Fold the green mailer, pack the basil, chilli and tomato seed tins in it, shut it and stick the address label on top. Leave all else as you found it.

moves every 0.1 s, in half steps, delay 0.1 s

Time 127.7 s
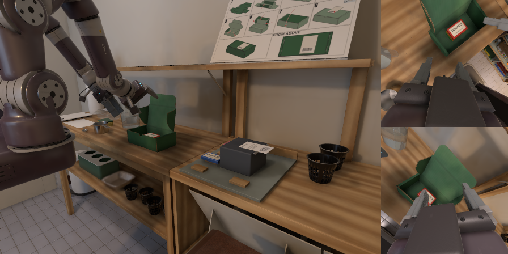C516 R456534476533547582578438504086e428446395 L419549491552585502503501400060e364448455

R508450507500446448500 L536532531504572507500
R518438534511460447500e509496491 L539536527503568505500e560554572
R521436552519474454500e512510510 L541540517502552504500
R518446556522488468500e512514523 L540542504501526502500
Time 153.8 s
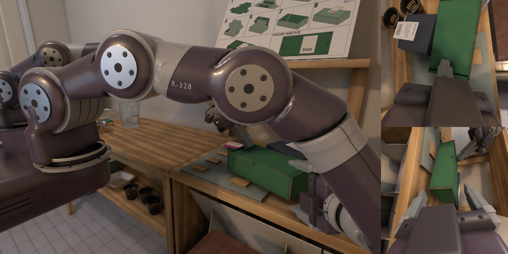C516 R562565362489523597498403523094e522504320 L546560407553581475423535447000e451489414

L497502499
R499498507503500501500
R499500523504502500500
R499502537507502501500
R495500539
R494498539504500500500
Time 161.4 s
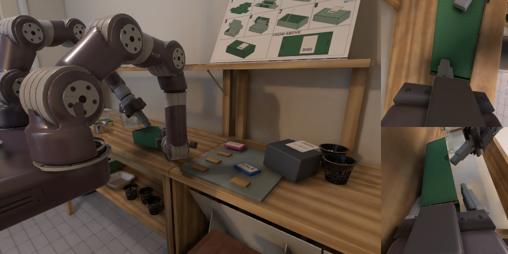C516 R472568465468513594497401513079e486493402 L452564489558581486436534431000e398467454

R505500475495500498500 L499504498
R509500470494500497500 L499504498
R510502468492500497500
R511502469492500497500
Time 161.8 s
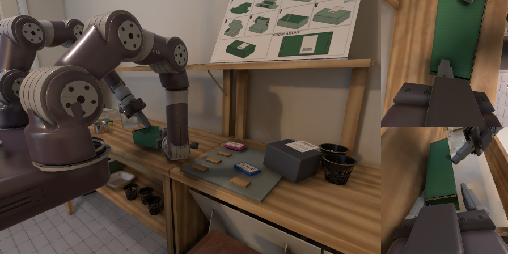C516 R473568460468517593495402517079e487491400 L452565489558580487436535431000e398467454

R509500470492498497500
R509498470492498497500
R508498469492500497500
R508496469492500497500
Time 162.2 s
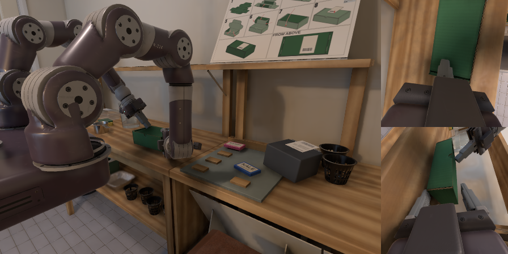C516 R475569454468523592493403522079e491487396 L452565489558580487436535431000e398467454

R507498469492500497500
R504498482
L501500497
hold
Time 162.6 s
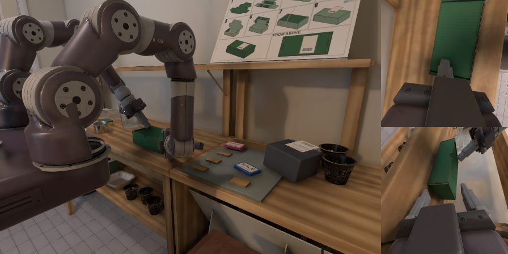C516 R477569448469528591492404527079e492484392 L452565489558581487436535431000e398468454

hold
hold
R509470477501500502516 L501484497
R521444458500504504500 L501468497
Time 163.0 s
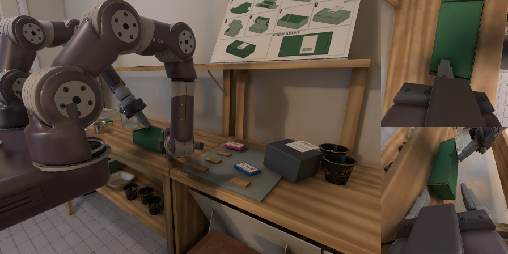C516 R477569449469528591492404527079e492484392 L452565489558581487436535431000e398468454

R537442449500522522500 L500460496
R549454452500542543500 L498464496
R557468459501556554500 L499478498
R559478467501560558500 L500492500
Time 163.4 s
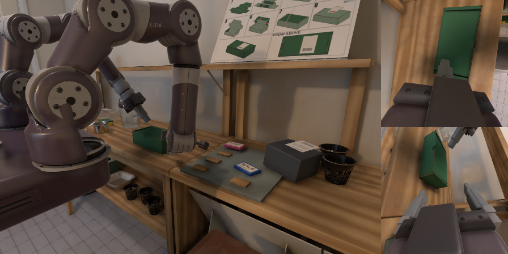C516 R486557438484523596519405526094e496475382 L452557489558581487436535431000e397463451

R558484469500562561500
R558486465500562561500e498486501 Le501504502
R558488460500564561500
R558490460499564559500
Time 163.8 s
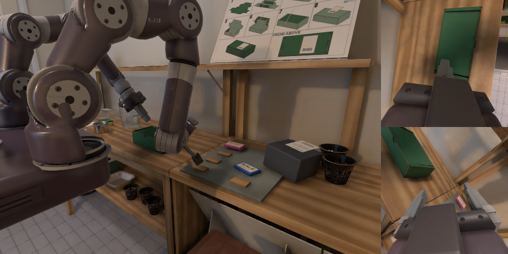C516 R499554430518524595566426506094e496473380 L452557489558581487436534431000e397463451

R557492461499564559500
R554490461500564561500
R555492458500564561500
R554494456499562559500e448430471
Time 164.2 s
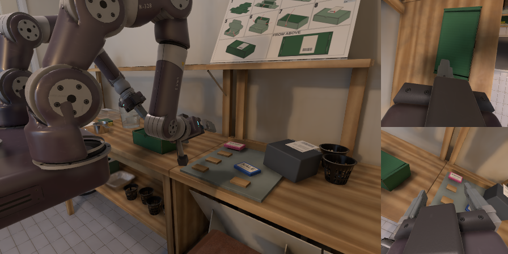C516 R511552422545539580587462469094e491463380 L452557489558581487436534431000e397463451

R556498455497564558500e451432462 Le503494501
R561504452492564558500
R575520454487562552500
R587538455480556544500
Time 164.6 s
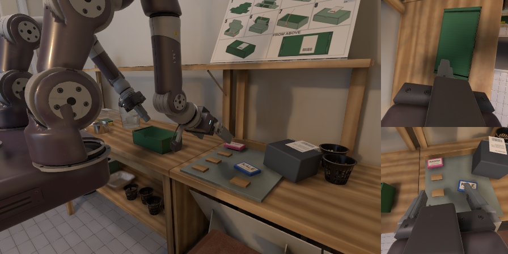C516 R522553414554560559576494436094e482450373 L452557489558581487436535431000e397463451

R581540460479544533500
R561532470483530523500
R532518483489516513500
R510504493496508505500
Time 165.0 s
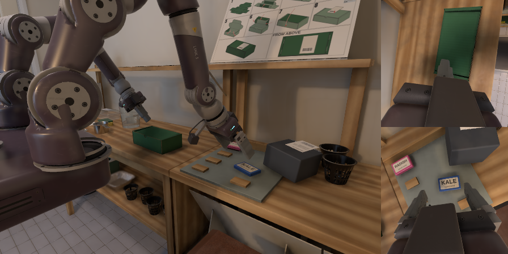C516 R539561406550581531552501414094e488450372 L452557489558581487436534431000e397463451

hold
hold
R515516503
R531536508
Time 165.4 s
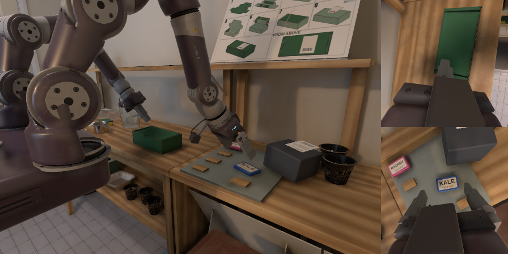C516 R540562405550581529550500413094e488451372 L452557489558581487436535431000e397463451

R538546512
R535544511
R527540508
R517536507
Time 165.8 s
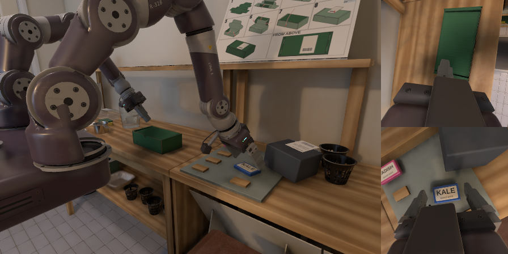C516 R548572408550582529550500413094e496459376 L452557489558581487436535431000e397463451

R507524505
R501514502
hold
hold
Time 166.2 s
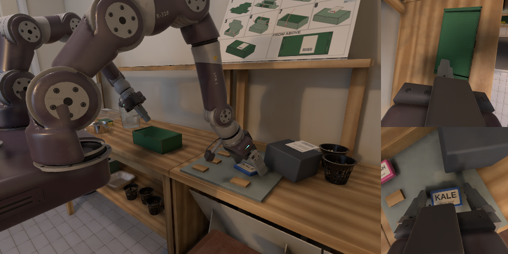C516 R550577409550581529550500413094e500465378 L452557489558581487436535431000e397463451

R499500498
hold
R499500498500502500476
hold
hold
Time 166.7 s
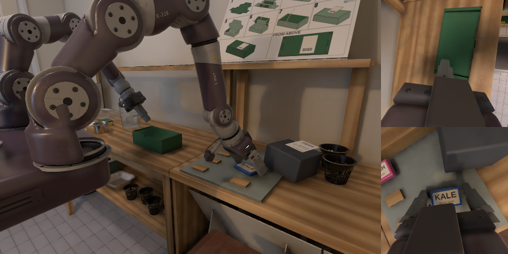C516 R550577409551581529549500413077e500465378 L452557489558581487436535431000e397463451

hold
hold
R499500498500498500494
R499496498
R498478501
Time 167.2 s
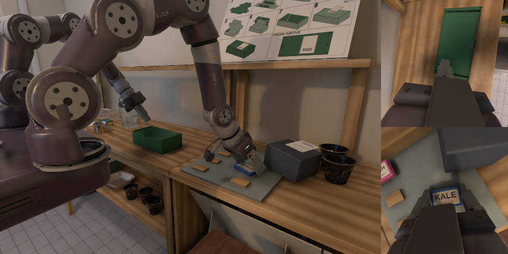C516 R550577409551581529549500413074e500465378 L452557489558581487436535431000e397463451

R494458505
R472460519500490500500
R448474534500480500500
R438488546502476499500
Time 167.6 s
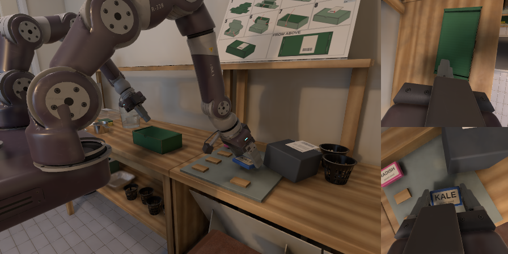C516 R547571411550581530552500415074e496460377 L452557489558581487436534431000e397463451

R435496548501476502500
R433498549501476502500
R434500546501474502500
R442500540501478502500
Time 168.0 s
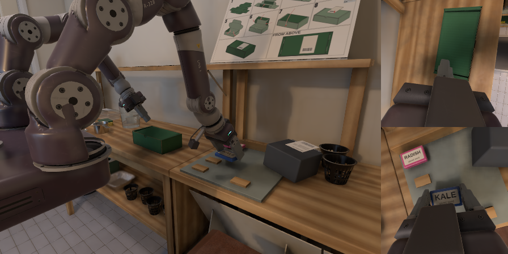C516 R534569421544581538566500425074e489458381 L452557489558581487436534431000e397463451

R451500532500482500500
R472500519502488499500
hold
hold
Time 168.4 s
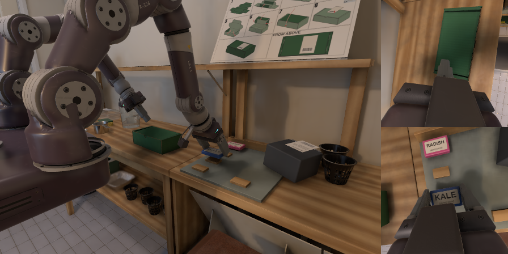C516 R524569428539581543575500434074e485458385 L452557489558581487436534431000e397463451

hold
R499506498
R499516498
R501522497
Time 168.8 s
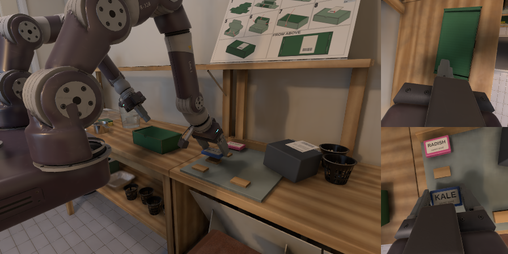C516 R524570428538581544576500435074e486458385 L452557489558581487436535431000e397463451

R501522497
R499512498
hold
hold
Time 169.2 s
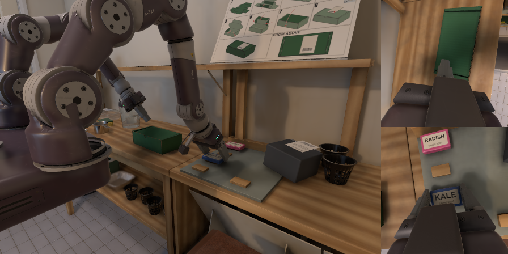C516 R524575428538581544576500434074e488462387 L452557489558581487436534431000e397463451

hold
R500498500500500500520
hold
R499498498
